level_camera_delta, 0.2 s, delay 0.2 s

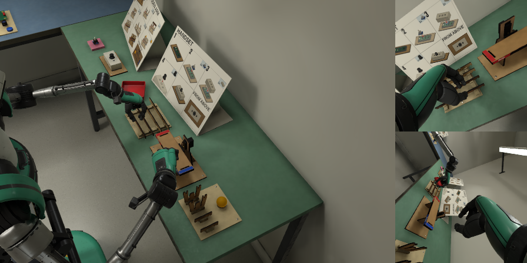R -49 995 737, 35 76 55, -43 -39 82, 8, tips 15 31 124, 15 63 125, 6 44 74, -10 41 66, -22 39 59. L -209 1174 1102, 8 98 -16, -88 -1 -48, 14, tips 15 -32 125, 23 -61 125, 6 -61 125, -10 -40 66, -22 -39 60. Base. Camera 1266, 3 75 66, 100 -4 0

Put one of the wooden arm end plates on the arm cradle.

R538589504483504481500t500500500i500500500m500500500r500500500l500499500 L501513500500500499501t500500500i501500500m500500500r500500500l500500500 B500500500
